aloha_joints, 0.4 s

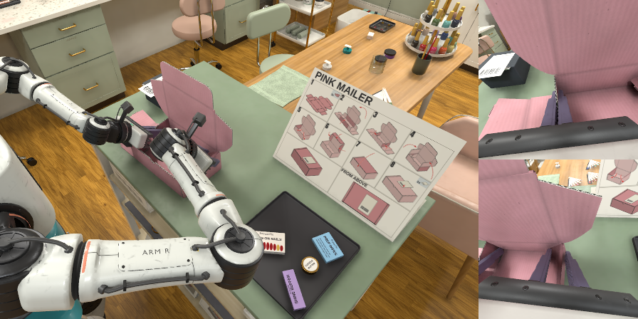R joints 71 39 -85 114 39 -70 87, 545 -92 68, 61 18 -77, -3 -97 -25, 34. L joints 69 38 -102 113 6 -73 97, 563 134 22, 82 -1 -57, -1 -100 0, 2. Torso joints 388. Base. Camera 107 -594 776, 51 45 -74, 66 -75 0
[1.206, 0.667, -1.785, 1.979, 0.110, -1.271, 1.701, 0.02, 1.244, 0.682, -1.477, 1.989, 0.689, -1.227, 1.520, 0.27, 0.388, 0.000, 0.000, 0.000]

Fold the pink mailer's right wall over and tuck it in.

[1.177, 0.654, -1.802, 1.959, 0.042, -1.270, 1.734, 0.00, 1.213, 0.586, -1.579, 1.992, 0.427, -1.375, 1.588, 0.20, 0.387, 0.000, 0.000, 0.000]
